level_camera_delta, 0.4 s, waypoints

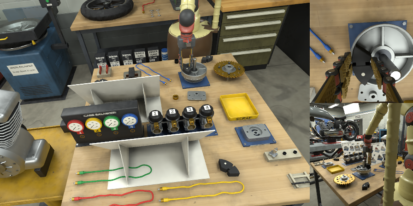R 133 691 1044, 1 100 0, 100 -1 7, 40. Base. Camera 810, -5 69 72, 100 8 0

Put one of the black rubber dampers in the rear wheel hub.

R500509501500500500491
